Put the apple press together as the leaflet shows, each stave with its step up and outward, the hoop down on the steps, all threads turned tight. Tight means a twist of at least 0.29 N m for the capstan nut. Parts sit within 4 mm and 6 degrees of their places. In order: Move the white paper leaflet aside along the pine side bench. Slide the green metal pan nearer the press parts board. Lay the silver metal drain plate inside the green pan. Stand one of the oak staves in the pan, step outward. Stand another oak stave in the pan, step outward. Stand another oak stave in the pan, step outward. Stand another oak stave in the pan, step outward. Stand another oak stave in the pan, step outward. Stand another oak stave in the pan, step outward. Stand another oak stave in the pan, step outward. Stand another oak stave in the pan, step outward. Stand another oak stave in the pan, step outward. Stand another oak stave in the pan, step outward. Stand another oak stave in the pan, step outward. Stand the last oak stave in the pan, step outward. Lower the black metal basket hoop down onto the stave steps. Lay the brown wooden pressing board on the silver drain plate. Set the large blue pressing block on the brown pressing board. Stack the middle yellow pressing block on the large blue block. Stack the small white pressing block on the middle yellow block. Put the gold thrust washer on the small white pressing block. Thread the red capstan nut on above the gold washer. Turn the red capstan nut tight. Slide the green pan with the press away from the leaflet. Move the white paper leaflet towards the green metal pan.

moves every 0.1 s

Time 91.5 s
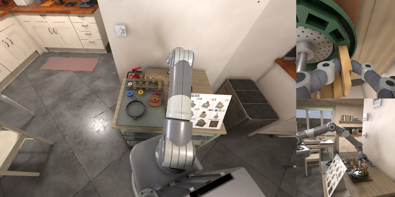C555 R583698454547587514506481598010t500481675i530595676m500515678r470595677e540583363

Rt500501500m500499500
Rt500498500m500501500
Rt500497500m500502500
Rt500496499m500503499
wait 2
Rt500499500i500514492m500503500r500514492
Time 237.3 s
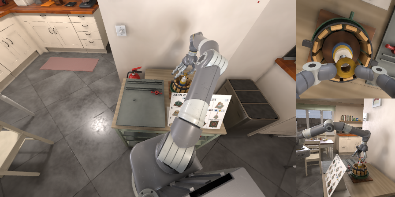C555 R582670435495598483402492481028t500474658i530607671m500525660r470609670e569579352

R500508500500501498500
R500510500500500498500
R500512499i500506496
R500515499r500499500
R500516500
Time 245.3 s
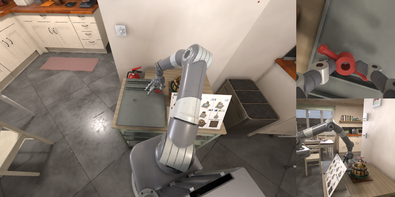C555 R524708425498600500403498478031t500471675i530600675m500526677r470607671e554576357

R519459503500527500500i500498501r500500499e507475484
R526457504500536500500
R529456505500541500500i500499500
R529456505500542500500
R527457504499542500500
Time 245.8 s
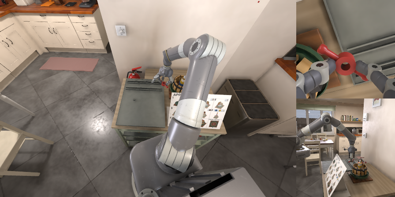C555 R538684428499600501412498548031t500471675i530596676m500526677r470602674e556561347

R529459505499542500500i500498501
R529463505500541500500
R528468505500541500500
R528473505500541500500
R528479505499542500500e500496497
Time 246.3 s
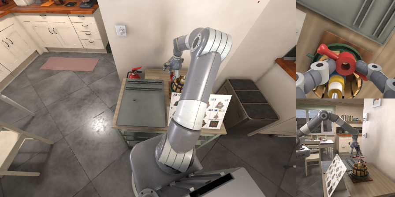C555 R554667430499600502474498596031t500471675i530594677m500526677r470602674e553553341

R529484505499542500500
R529488505500541500500
R528492505500541500500
R528495505500542500500
R529497504500542500500
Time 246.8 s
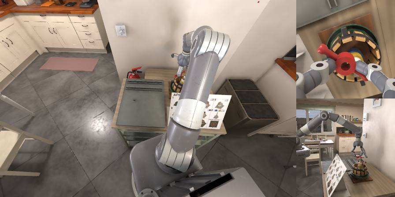C555 R570662433500600501552499586031t500471675i530594677m500526677r470602674e553554342

R528498504500541500500
R526499504500538499500
R524499504500534499500
R516503503501524500500
R509506501501512500500
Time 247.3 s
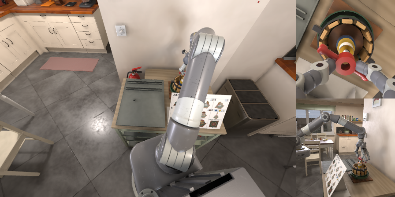C555 R582663435501600501591499541031t500471675i530594677m500526677r470602674e553558346

R503504501500505499500
R500500500500501499500
hold
hold
hold
hold
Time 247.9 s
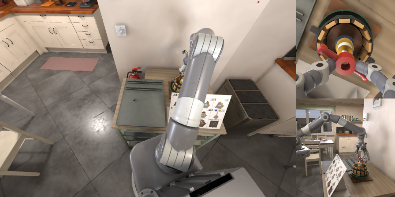C555 R582664435502600501592498539031t500471675i530594677m500526677r470602674e553559346

R500500500500499500500
R500502500500496500500
R500504500500494500500
R499505500500493500500e506502499
R499504500501494500500
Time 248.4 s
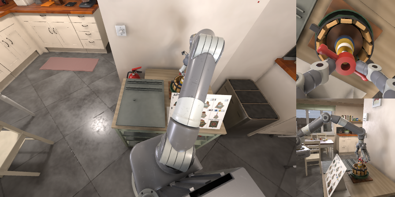C555 R582665435502600501589498547031t500471675i530594677m500526677r470602674e555560346

R500504500
R500504500500499500500
R500505499
R500505500
R500505500
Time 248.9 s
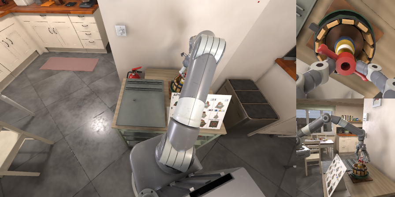C555 R582668435501600502587498549031t500471675i530594677m500526677r470602674e555560347

R500504500
R500504500
R500505500
R500505500
R500505500
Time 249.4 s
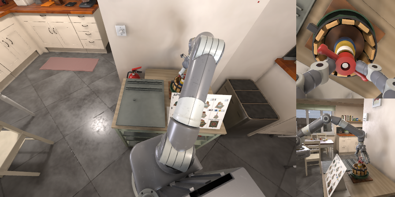C555 R582671435501600501587498549031t500471675i530594677m500526677r470602674e556562348

R500499500
hold
hold
hold
hold
hold
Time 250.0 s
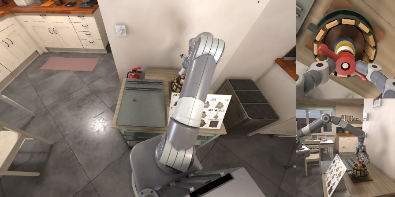C555 R582671435502600502587498549031t500471675i530594677m500526677r470602674e556561348

R500499500500522500500
R500499500500545500500
R500500501500552500500
R500499501500552500500
R500499500500552500500
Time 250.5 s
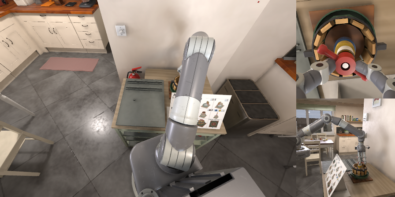C555 R582671435502600500595498469031t500471675i530594677m500526677r470602674e549562350

R500500501500552500500
R500499501500552500500e489504505
R500499500500549500500
R500499500500530500500
R500499500500510499500
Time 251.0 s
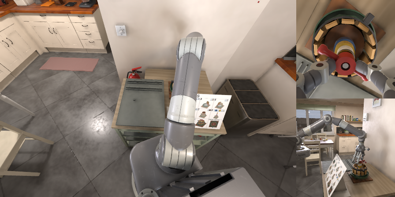C555 R582672435501600498546498411031t500471675i530594677m500526677r470602674e544564353

hold
hold
R500500500t500516495m500478493r500507496
Rt500506501m500484497r500503498
Rt500482508i500498501m500507504
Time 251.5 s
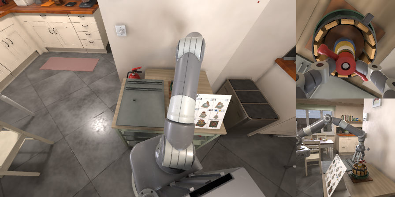C555 R582671435502600498547498412032t500471676i530594677m500527678r470603673e543564353

Rt500453506i500497501m500545505r500495502
Rt500444501i500496501m500558501r500490503
Rt500450494m500546498r500495502
R500500500t500472494m500525495
Rt500486495m500514496r500498500
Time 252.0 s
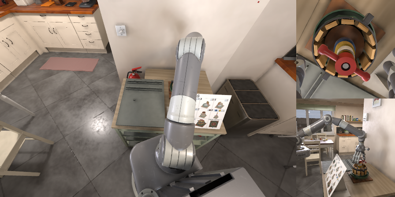C555 R582672435502600498547498412147t500412678i530590678m500583680r470594677e543565353

Rt500493497
Rt500497498m500504498
R501500500500497501500t500502501i500497501m500498500r500496501
R501500500500493501500t500502499i500496500m500498499r500496499
R502500501500490500500t500504499i500495500m500497499r500495499
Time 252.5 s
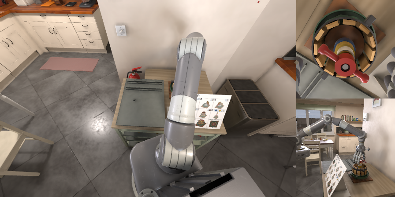C555 R583672435501600498553498415152t500411677i530587679m500587678r470587679e544565353

R502500502501487500500i500496500m500496500
R503501501501486500500t500503499i500496500m500495500r500496500
R504501501500486500500t500503500i500496500m500495500r500494500
R502500502500486500500t500504500i500496500m500495500
R502500502500486500500t500508500i500496500m500496500r500495500
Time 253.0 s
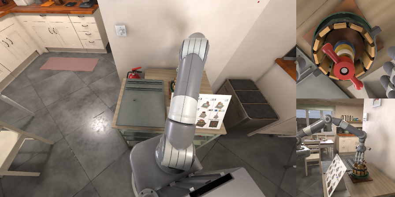C555 R584672436502600499574498432139t500417676i530580679m500579678r470579678e546565353

R503500501500486501500t500508500i500496500m500496500r500495500
R503501501500486501500i500493500m500496500r500495500
R503501501500486500500t500507500i500496500m500496500r500495500
R502501502500486500500t500508500i500493500m500492500r500495500
R502501502501487501500t500507500i500497500m500496500r500495500
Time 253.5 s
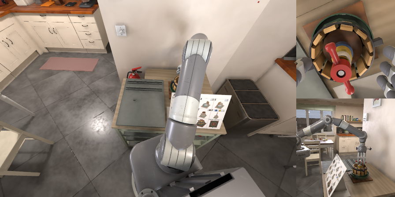C555 R586673437501600500589499455120t500428676i530572679m500572678r470572678e550566353

R503501501500486501500t500507500i500493500m500493500r500491500
R503501501500486500500t500506500i500491500r500495500
R503501501500486500500t500506500i500489500m500492500r500492500
R502501501500486500500t500506500i500491500m500496500
R502500501500487500500t500506500i500496500m500492500r500495500
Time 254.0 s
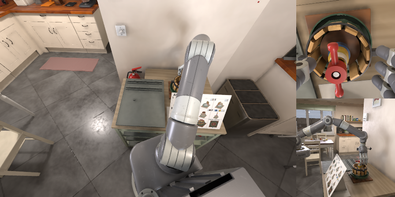C555 R587673438500600500598500480105t500436676i530560678m500564678r470562678e552567353

R502500501500489500500t500506500i500496500m500495500r500495500
R503500503500492501500r500495500
R511500512500496501500t500500499m500496500
R522500521t500501500
R531502516t500499500i500501500m500500499
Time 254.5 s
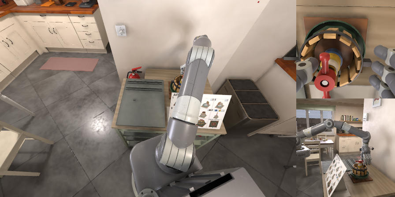C555 R594673444499600500600500490095t500439676i530557678m500557678r470557678e557575356

R535502503t500504500i500497500m500498500r500496500
R534500487t500512500i500493500m500494500r500492500
R528499476t500520499i500489499m500490500r500489500e515483485
R516499467t500501500i500501500m500501500r500502500
R503499463i500505500m500504500
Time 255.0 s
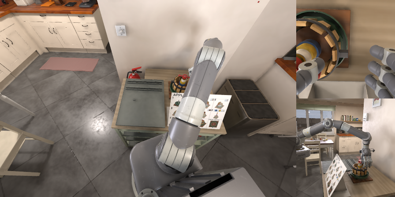C555 R607674433499600500599501490081t500449676i530552678m500553678r470551678e564574352

R487500466t500489500
R475500472t500492499
R467500484t500494499
R463500496
R465500511
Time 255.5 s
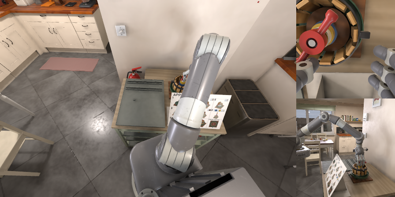C555 R592674424500600500599500490093t500440675i530556678m500556678r470556678e557558345

R471500524t500497500
R483501532
R496501536t500498500
R511501535t500499500
R522501530501499500500t500500501
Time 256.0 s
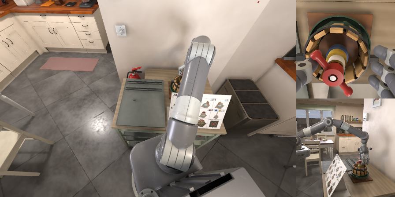C555 R590674441500600499600500491095t500438676i530556678m500556678r470556678e555570354

R532501521501492500500t500501500
R537500513501484500500t500502500
R535500504501474500500t500503500
R527500495500467500500t500504500
R513500487500464499500
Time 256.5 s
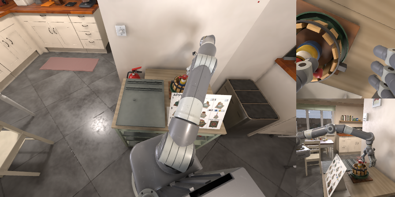C555 R606674444499600499594501534093t500440676i530556678m500556678r470556678e565586357

R498500481501463499500t500504500e507469484
R480499480501462500500
R466499483500462500500
R454500493499463500500
R447501504499463500500t500499500
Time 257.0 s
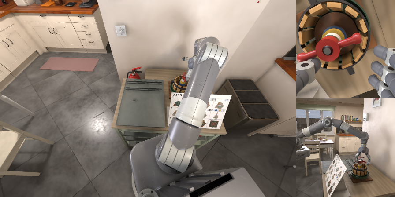C555 R590674438500600500548500588089t500444676i530556678m500556678r470556678e563569350

R447501515500463500500t500498500
R451500525500464500500t500497500
R462500533500464500500
R474501536499463500500
R489501532500463500500
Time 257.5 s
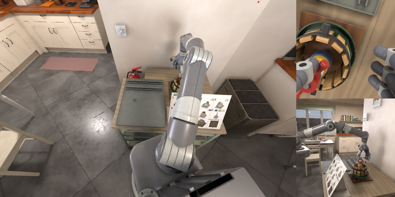C555 R569674453500600499478501598093t500440676i530556678m500557678r470556678e555578358

R502501525500463500500
R514500512500463500500t500501501
R521501498501464501500
R523500483501465501500t500501501
R520499471500467500500
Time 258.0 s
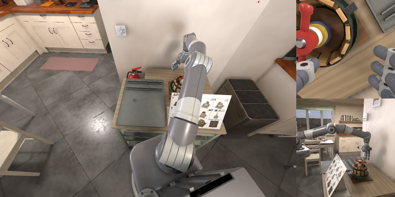C555 R577675453500600500421500562091t500442677i530556678m500557678r470556678e559585359

R512499464500469499500e524461473
R504500460500470500500t500499499e522460469
R501500461500474500500
R500500476500486500500t500498499
R499500492
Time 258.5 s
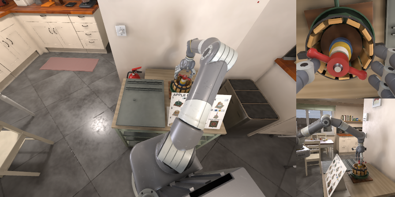C555 R579675436501600501403500524091t500442676i530556678m500557678r470556678e568567346

R499500500499500501500t500498500
hold
hold
R493500486t500503500i500496500m500496500r500497500
R486500475t500504500i500498500m500498500
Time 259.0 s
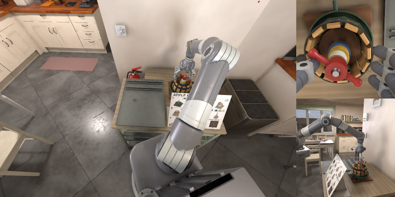C555 R577675432500600500403500523090t500442676i530555678m500555678r470555678e568565344

R484499478t500511500i500495500m500494500r500494500
R488500490t500513500i500494500m500494500r500493500
R503501501t500517499i500491500m500491500r500491500
R518500507
R524500515t500517497i500488499m500488499r500488499
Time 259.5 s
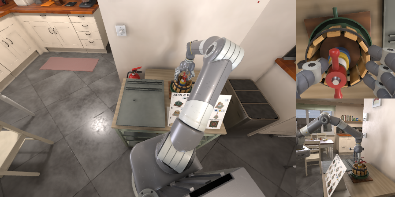C555 R578675431500600500403500524064t500459675i530546678m500546678r470545678e568562342

R520501519t500517496i500486498m500486498r500486498
R510501514t500497501i500498500m500498500r500498500
R503499505i500500501m500500501r500501501
Ri500503501m500503501
Rt500498501i500497500m500497500r500498500
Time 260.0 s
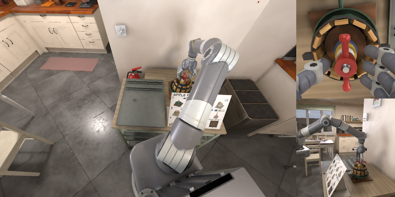C555 R582675435500600500403500524057t500459676i530540678m500540678r470540678e570567345

Rt500506500i500497500m500498500r500498500
R500500500t500502500i500497500m500497500r500497500
Rt500506499i500497500m500497500r500497500
Rt500499500i500499500m500499500r500499500
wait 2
Rt500508500i500492500m500492500r500492500
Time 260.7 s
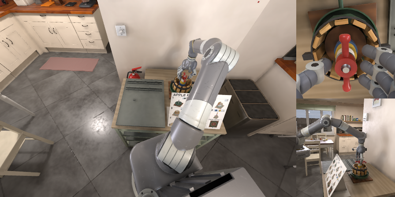C555 R582675435500600500403500524050t500462676i530536678m500536678r470536678e570567345

Rt500512500i500488500m500489500r500489500
Ri500488500m500489500r500489500
Rt500512500i500488500m500489500r500489500
Rt500499500i500488500m500501500r500489500
Rt500501499i500500499m500499499r500501500
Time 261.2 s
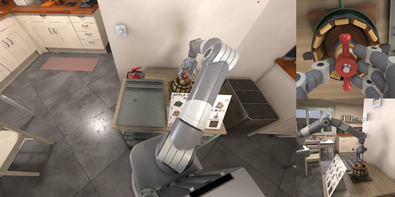C555 R583675435500600500403500524035t500471677i530519678m500529679r470520678e570567345

Rt500511496i500499498m500493498r500499499
Rt500522492i500496497m500487497r500496497
Rt500528489i500490496m500484495r500489496
Rm500483495r500491497
R498500500500510500500i500493498m500480494r500490497
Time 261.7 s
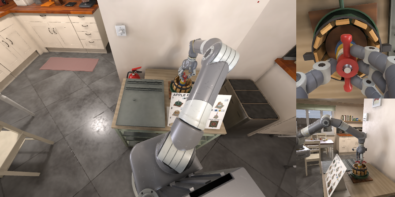C555 R583675435500600500403500526031t500475675i530515675m500529678r470520677e570567345

R498500500500529499500
R498500500500541499500i500495499
R498500501500545500500
R499500501500546500500
R499500501500546500500
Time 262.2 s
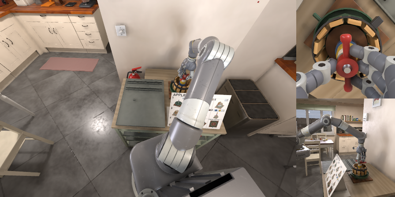C555 R583675435500600500449500586031t500475675i530514676m500529678r470520677e565566347

R499500502500541500500e493499503
R499500502500533500500
R499500502500528500500
R499500502500525499500
R500500502500524499500
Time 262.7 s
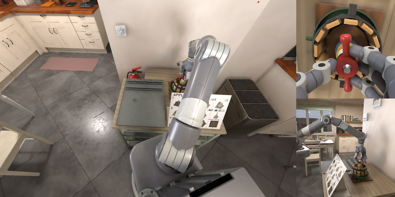C555 R582675435500600500505500600031t500474675i530514676m500529678r470520677e561565348

R500500502500524500500
R500500502500524500500
R500500502500524500500
R500500502500524500500
R500500502500524500500
